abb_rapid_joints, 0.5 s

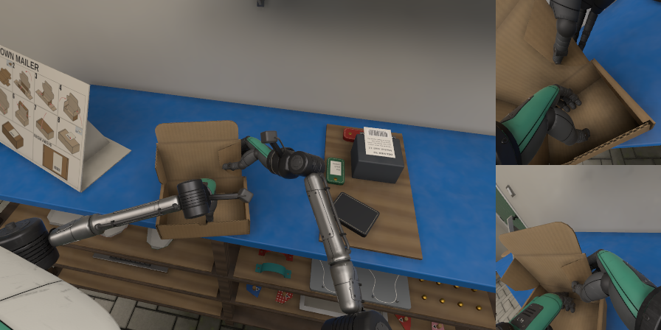R joints 59 31 -36 79 89 -57 22, 632 -57 922, -20 79 -58, 97 25 1, 5, tips 15 40 122, 21 59 124, 4 60 124, -13 59 121, -27 59 109. L joints 69 12 -69 91 22 -96 79, 558 -27 818, 0 0 -100, -96 -27 0, 51, tips 14 -14 125, 21 -80 125, 4 -80 125, -13 -80 121, -27 -82 110. Torso joints 191. Base. Camera 118 -210 1513, 65 13 -74, 19 -98 0
T_ROB_R: MoveAbsJ [59.1,31.2,-36.2,79.0,88.6,-56.6,22.5], vmax, fine, tool0;
T_ROB_R: g_MoveTo 4.5;
T_ROB_R: Set_thumb [15.3,39.8,122.3];
T_ROB_R: Set_index [21.3,59.1,124.4];
T_ROB_R: Set_middle [4.1,59.5,124.3];
T_ROB_R: Set_ring [-12.7,58.6,121.3];
T_ROB_R: Set_little [-27.0,58.9,109.3];
T_ROB_L: MoveAbsJ [69.3,12.2,-69.1,91.0,21.6,-96.4,78.9], vmax, fine, tool0;
T_ROB_L: g_MoveTo 50.8;
T_ROB_L: Set_thumb [14.0,-14.1,124.8];
T_ROB_L: Set_index [21.3,-79.7,125.4];
T_ROB_L: Set_middle [3.8,-80.1,125.5];
T_ROB_L: Set_ring [-12.6,-79.7,121.4];
T_ROB_L: Set_little [-27.4,-81.7,109.5];
Set_torso [190.5];
Set_base [0.0,0.0,0.0];

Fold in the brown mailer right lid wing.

T_ROB_R: MoveAbsJ [59.2,31.2,-36.2,78.9,88.6,-56.7,22.5], vmax, fine, tool0;
T_ROB_R: g_MoveTo 0.0;
T_ROB_R: Set_thumb [15.9,50.7,118.4];
T_ROB_R: Set_index [20.6,52.3,122.5];
T_ROB_R: Set_middle [4.1,57.6,123.7];
T_ROB_R: Set_ring [-12.5,57.6,121.4];
T_ROB_R: Set_little [-27.0,58.6,109.3];
T_ROB_L: MoveAbsJ [73.3,14.6,-65.6,98.3,27.5,-104.6,78.1], vmax, fine, tool0;
T_ROB_L: g_MoveTo 50.4;
T_ROB_L: Set_thumb [15.4,-14.2,124.3];
T_ROB_L: Set_index [21.3,-79.9,125.4];
T_ROB_L: Set_middle [3.8,-79.1,126.5];
T_ROB_L: Set_ring [-12.6,-79.9,121.4];
T_ROB_L: Set_little [-27.4,-81.9,109.5];
Set_base [0.1,-0.1,0.0];
